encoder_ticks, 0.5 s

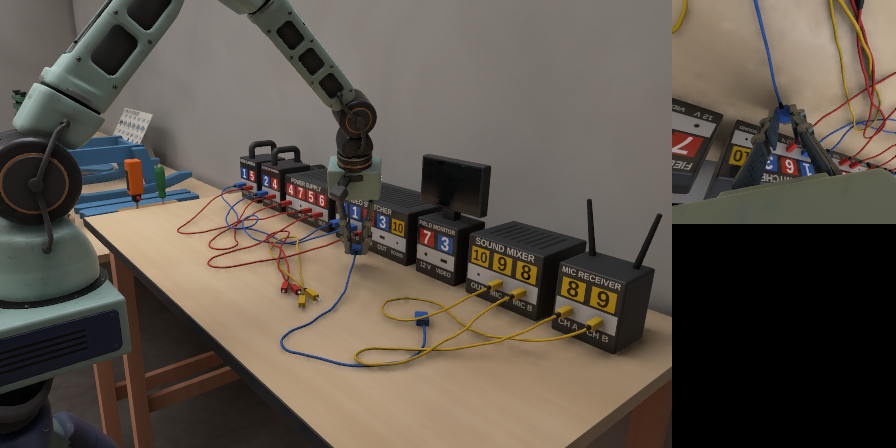R joints 2 34 -2 102 27 34 -70, 588 30 55, 22 22 -95, -71 70 0, 20. Torso joints 316. Base. Camera -70 -751 415, 59 75 -30, 79 -61 0
2068,2436,2021,3209,2353,2441,1252,20,316,0,0,2048

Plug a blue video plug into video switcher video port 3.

1807,2413,1789,3212,2336,2420,1773,0,316,0,0,2048
